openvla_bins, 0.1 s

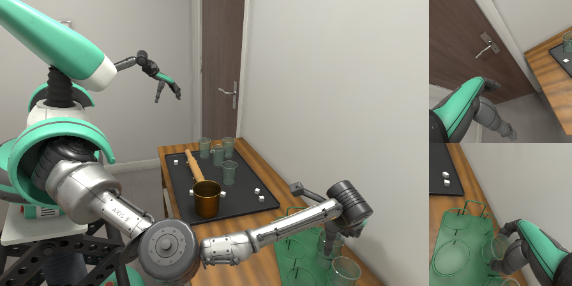R 291 245 644, -2 90 43, 58 -34 74, 50, tips 15 12 124, 24 77 125, 6 77 125, -10 43 56, -22 42 51. L -227 -216 1266, -2 90 43, -85 21 -48, 96, tips 15 12 123, 21 -104 125, 4 -107 126, -13 -107 122, -28 -103 103. Base. Camera 1387, 2 -90 -44

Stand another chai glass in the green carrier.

128 129 128 128 128 128 135 128 126 128 128 129 128 128 130 128 128 128 128 128 128 128 128 128 128 128 128 128 255 128 128 128 128 128 128 128 128 128 128 128 128 128 128 128 128 128 128
